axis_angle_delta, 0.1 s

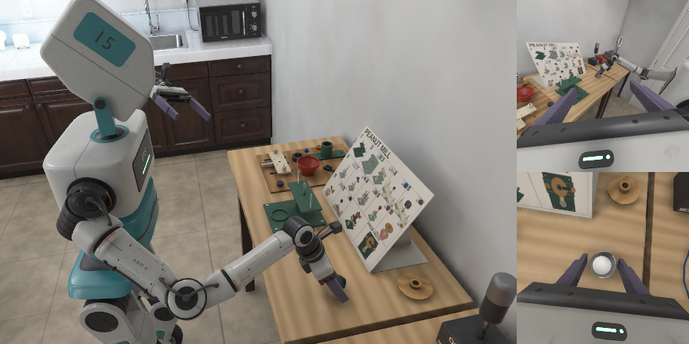R 670 -226 32, 46 8 -89, 16 -99 0, 73. L 252 277 330, 60 -76 -24, -67 -64 37, 128. Base. Camera 448 -970 924, 2 83 -56, 100 -4 -3

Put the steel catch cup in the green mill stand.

right position: 0.0 0.0 -0.1; rotation: 0.13 -0.96 -0.25 0.1; gripper: 5.0
